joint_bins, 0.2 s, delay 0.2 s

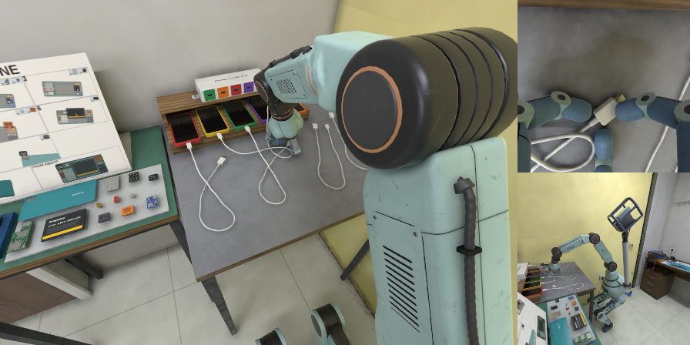R joints 5 17 87 -22 53 130, 574 -124 5, 17 -33 -93, -55 -81 19, 26, tips 0 -21 132, 18 10 132, -19 11 132. Torso joints 23. Base. Head -22 47. Camera 96 180 466, 63 -26 -73, -38 -92 0

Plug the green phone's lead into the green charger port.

128 128 128 128 128 128 32 128 130 128 126 127 128 130 127 128 128 128 128 128 128 128
